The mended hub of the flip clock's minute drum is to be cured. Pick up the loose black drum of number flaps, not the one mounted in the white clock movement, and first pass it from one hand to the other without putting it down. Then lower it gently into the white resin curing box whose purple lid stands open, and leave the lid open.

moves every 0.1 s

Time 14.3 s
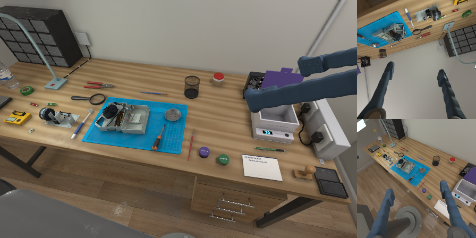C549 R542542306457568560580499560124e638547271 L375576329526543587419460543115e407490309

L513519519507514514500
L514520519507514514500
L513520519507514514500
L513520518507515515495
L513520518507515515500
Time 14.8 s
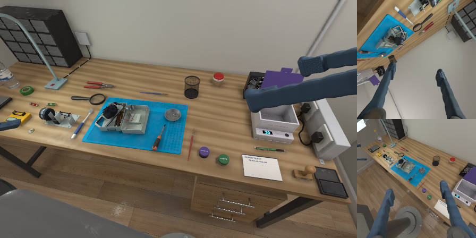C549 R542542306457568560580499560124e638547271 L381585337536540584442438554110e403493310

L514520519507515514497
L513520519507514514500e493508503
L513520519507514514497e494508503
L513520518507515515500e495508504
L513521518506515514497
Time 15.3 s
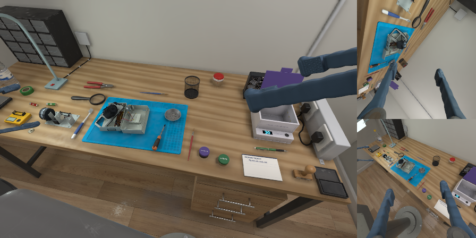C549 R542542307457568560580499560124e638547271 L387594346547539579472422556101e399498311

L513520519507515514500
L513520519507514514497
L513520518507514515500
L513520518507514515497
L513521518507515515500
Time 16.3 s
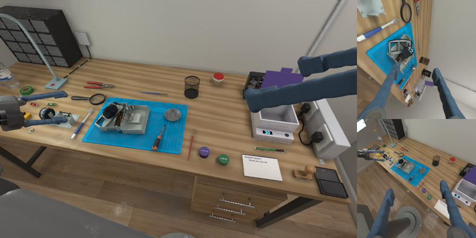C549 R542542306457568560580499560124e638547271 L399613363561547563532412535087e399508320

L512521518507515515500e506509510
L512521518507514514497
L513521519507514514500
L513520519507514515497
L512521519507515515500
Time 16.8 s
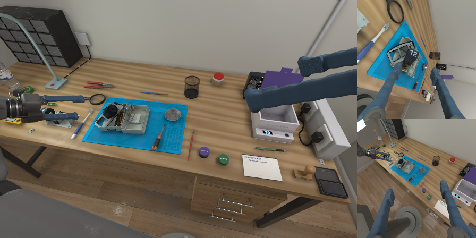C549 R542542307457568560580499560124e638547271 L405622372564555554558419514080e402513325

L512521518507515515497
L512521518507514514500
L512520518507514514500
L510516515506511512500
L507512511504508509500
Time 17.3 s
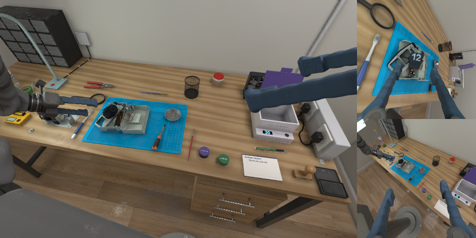C549 R542542307457568560580499560124e638547271 L410631380562563547574433492077e408518331

L504507506502505505500
hold
hold
hold
L507506506500500501491e509506507
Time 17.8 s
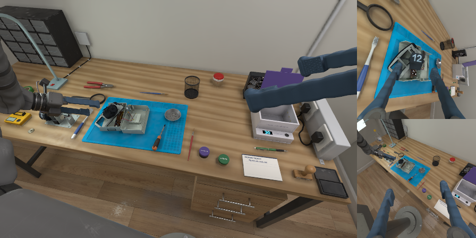C549 R542542306457568560580499560124e638547271 L411632381562564546575435489077e410520332

L515514512500500501489e520515515
L521519515500501500500e528522520
L520520514e530525520
L517518513500500500500e530524517
L515515511e529522514
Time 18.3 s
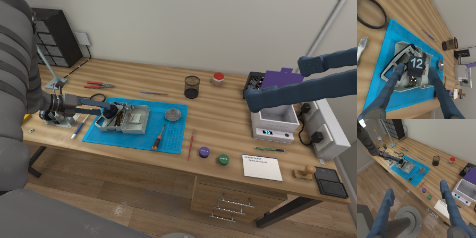C549 R542542307457568560580499560124e638547271 L419640387562564545575435488066e421528339

L510510508e523517510
L505506504e516512507
L502502501
hold
L500500500
L500500500500500500468
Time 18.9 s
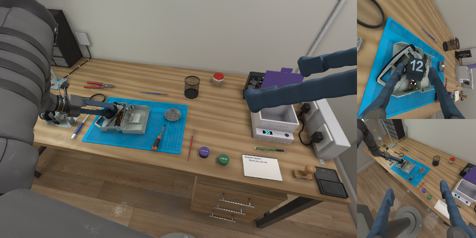C549 R542542306457568560580499560124e638547271 L421642388562564545575435488066e428533342

hold
L500500500
hold
hold
hold
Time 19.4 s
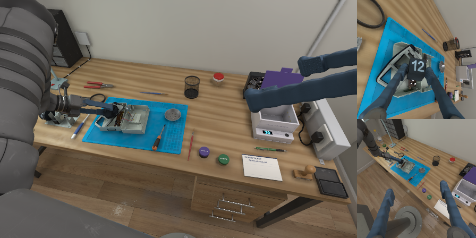C549 R542542306457568560580499560124e638547271 L421642388562564545575435488048e428533342

hold
hold
R498504505500498500500 L502487499e514495502
R496509511500496501494 L506474499e527490502
R494516518501494502500 L512465499501501500500e530481500
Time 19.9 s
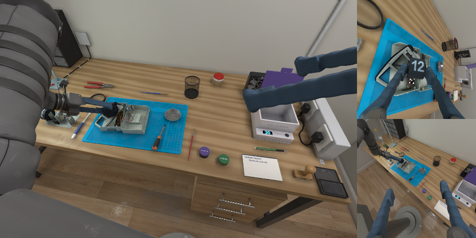C549 R541543308455568559579499561124e638549271 L422638388562565545576436489048e432532343

R493520522501493502490 L517465498502503500500
R491524526501491502500 L523471496506508500500
R490526529502490503487 L529478495509514500500
R489527530502489503500 L534484494511517500500e509490498
R489527530502489503496 L536486494512518500500e517498500
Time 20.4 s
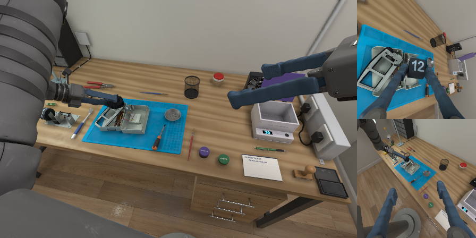C549 R537554320445565553569500572109e636564272 L433626386567561542574438472048e439522341

R489527530502489503500 L538488493512518500500e521501501
R490527531502490503495 L538489493512519500500e524503501
R489527531502490503500 L538489493512519500500e527504501
R490527531502490503496 L538489493512518500500e530505501
R489527531502489503500 L538488493512518500500e528502499
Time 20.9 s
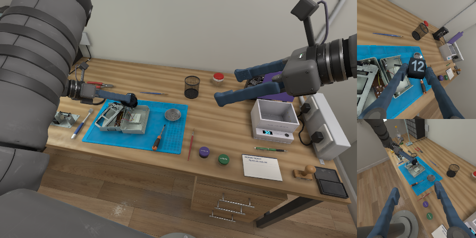C549 R532566334434561543556501583096e632578273 L450621383577554532561447441048e452523342

R489527530502489503495 L537489493512518500500e528502498
R489527530502490503500 L537489493512518500500e530504497
R490527530502490503495 L538489493512518500500e529502496
R490527531502490503500 L538488493513518500500e529501495
R490528531501490502496 L538488493513518500500e527499494
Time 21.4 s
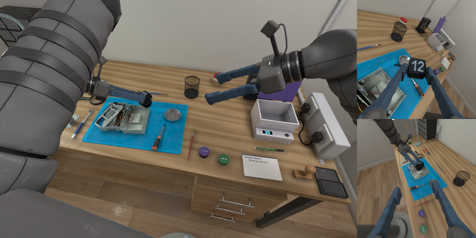C549 R527579348424557532540502592086e625587276 L467616380584550519542462418048e465524340

R490527530501490502500 L537489492512518501500e529501493
R489527530502489503495 L537489492512518501500e527499492
R489527530502489503500 L537489492512518500500
R490527530502490503497 L538489493512518500500
R491524527502491502500 L537489493512518500500
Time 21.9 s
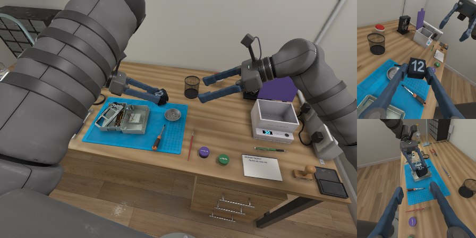C549 R522591362417553519523501597074e615590283 L484610376587549505517480403048e477523336

R492521524502493502500 L537489492512518501500
R494516519501494501500 L536489493512518501500
R496512513501496501500 L533490493511517501500
R497508509 L526492495508513500500
R498505506501499500497 L517494497506508500500
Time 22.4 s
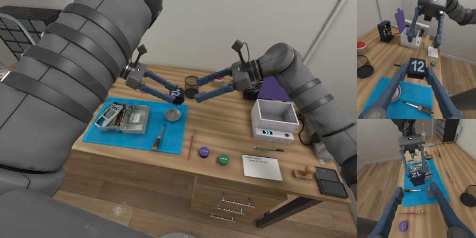C549 R520598370415551512514500599074e608590289 L500606373586551490490497401048e485519331

R499502504500499500500 L508497498503504500500
L503499499
R500500500
hold
hold
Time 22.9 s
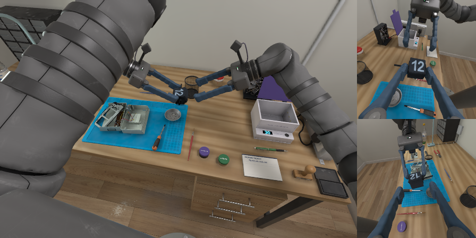C549 R519599371414551511513500599071e607589290 L502605373585551488487500401048e486518330

hold
hold
R492505501504498499495
R484510502507497499500
R478514503506497499500
R478514503
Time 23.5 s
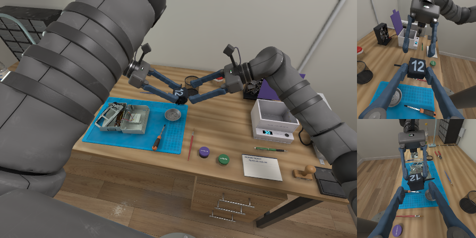C549 R514602371415551512510494599066e605591291 L502605373585551489487500401048e486518330

R480513503
R483510502
R489507501
R494504501
hold
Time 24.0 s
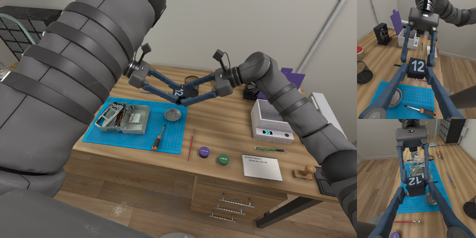C549 R508606372415551512510494599066e600593292 L502605373585551489487500401048e486518330

hold
hold
R500500500500500500468
hold
hold
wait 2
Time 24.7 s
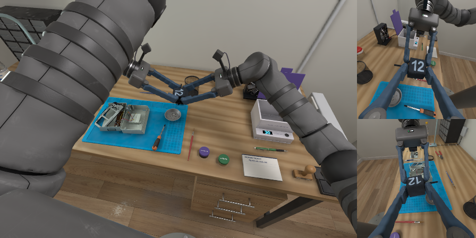C549 R508606372415551512510494599047e600593292 L502605373585551488487500401048e486518330

hold
hold
hold
L500500500500500500524
hold
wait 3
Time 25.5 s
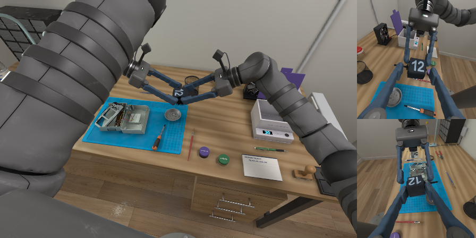C549 R508606372415551512510494599046e600593292 L502605373585551489487500401072e486518330

hold
R506496499 L494497501
R518491498 L483490502
R529488498500503499500e518498491 L471483504
R535490499498508498500 L463478505e474487505
R537496501496514497500 L464478505e477491505
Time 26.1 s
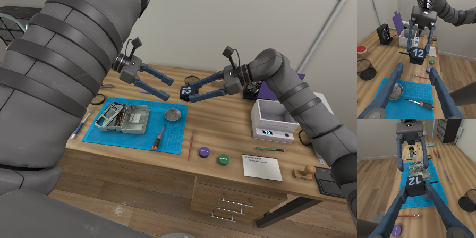C549 R517603372416552515514494599046e606592289 L493600374585551489487500401072e479514332

R538500503495517496500 L471482504e481493504
R538503504495519495500 L481488503
R538504504496520495500
R539505504496520495500
R539505504495520495500
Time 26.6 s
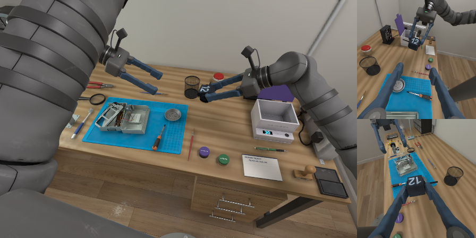C549 R534604373427559535542499591046e617593280 L485595375585551489487500401072e474512333

R539505504495520495500
R539505504495521495500
R539505503495521495500
R539506503495520495500
R539507503495520494500
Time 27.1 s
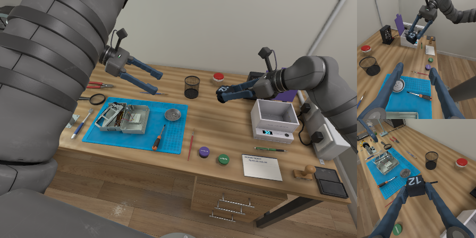C549 R552606375446567550569501572046e625590273 L485595375585551489487500401072e474512333

R539507503495520494500e510495492
R539507503494520495500
R539508503492520496500
R540509503491519497500
R540509503490519498500
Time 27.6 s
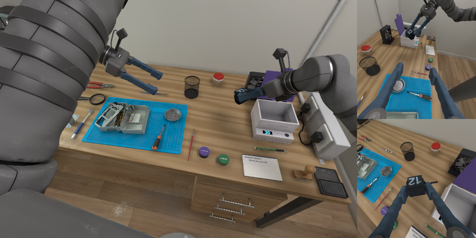C549 R570610376468576556588502548046e629587271 L485595375585551489487500401072e474512333

R540509502490519498500
R539509502490519497500
R539510502490519497500
R539511502490519497500
R539511501490519497500
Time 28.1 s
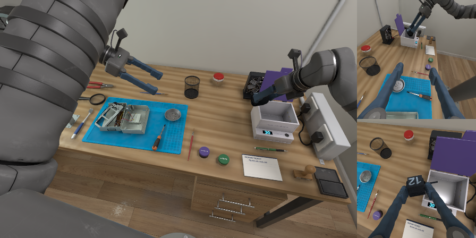C549 R588614377486585550598505519046e631582272 L485595375585551489487500401072e474512333

R539510501490519497500
R539510501490519497500e501480509
R538510501490519498500e501475510
R535509501491517498500e500476509
R527507501493514498500
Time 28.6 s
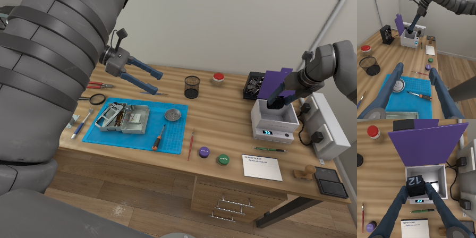C549 R605619378502593538599502489046e631573276 L485595375585551489487500401072e474512333

R517504500496509498500
R508502500
hold
hold
hold
